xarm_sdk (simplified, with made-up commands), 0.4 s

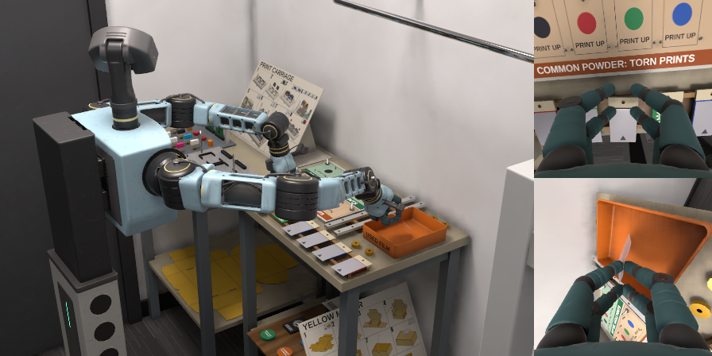R 660 -326 78, 69 14 -71, -70 -13 -70, 0, tips 19 -6 132, 19 7 132, -19 5 132, -19 -5 132. L 554 13 43, 17 -2 -99, -16 -99 0, 19, tips 19 18 131, 19 -18 131, -19 -18 131, -19 18 131. Base. Camera -569 -1525 1018, 51 74 -44, 82 -57 -2
right.set_servo_cartesian([659.9, -326.2, 78.2, -135.3, 0.3, -79.1])
right.set_gripper_position(0)
right.move_thumb(19.3, -6.3, 132.1)
right.move_index(18.6, 7.1, 132.3)
right.move_middle(-18.6, 4.6, 131.7)
right.move_ring(-18.6, -4.6, 131.7)
left.set_servo_cartesian([554.3, 12.9, 43.4, -179.7, -9.9, -9.2])
left.set_gripper_position(147)
left.move_thumb(18.6, 17.5, 131.1)
left.move_index(18.6, -17.9, 130.9)
left.move_middle(-18.6, -17.6, 130.9)
left.move_ring(-18.6, 18.1, 130.9)
base.move(0.0, 0.0, 0.0)

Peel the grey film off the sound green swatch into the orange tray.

right.set_servo_cartesian([665.0, -326.9, 68.6, -135.1, 0.1, -79.3])
right.move_thumb(18.6, 25.8, 109.7)
right.move_index(18.6, -36.7, 94.9)
right.move_middle(-18.6, -36.3, 95.3)
right.move_ring(-18.6, 36.3, 95.3)
left.set_servo_cartesian([554.2, 13.0, 43.4, -179.7, -9.9, -9.2])
left.set_gripper_position(145)
left.move_thumb(18.6, 17.8, 131.2)
left.move_index(18.6, -17.6, 131.0)
left.move_middle(-18.6, -17.7, 130.8)
left.move_ring(-18.6, 18.7, 131.7)
base.move(0.0, -0.1, 0.0)
